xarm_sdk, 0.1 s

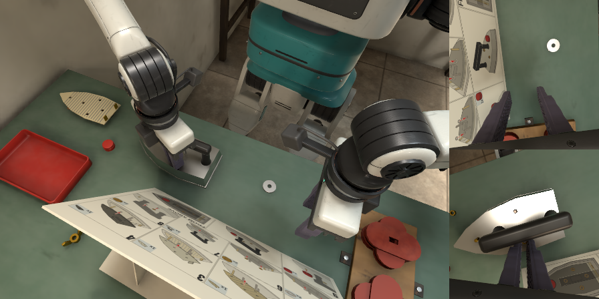R 467 -108 54, -4 2 -100, 31 95 0, 10. L 458 187 114, 0 -1 -100, -99 -14 0, 46. Base. Camera 666 118 580, -46 -24 -86, -52 85 4
right.set_servo_cartesian([466.6, -108.0, 54.0, 179.8, -2.3, 161.7])
right.set_gripper_position(64)
left.set_servo_cartesian([458.2, 187.4, 114.4, -180.0, -0.4, -82.1])
left.set_gripper_position(304)
base.move(0.0, 0.0, 0.0)

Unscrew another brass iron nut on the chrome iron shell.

right.set_servo_cartesian([466.6, -106.4, 54.0, 179.8, -2.3, 169.0])
right.set_gripper_position(50)
left.set_servo_cartesian([458.1, 187.4, 114.3, -180.0, -0.4, -82.1])
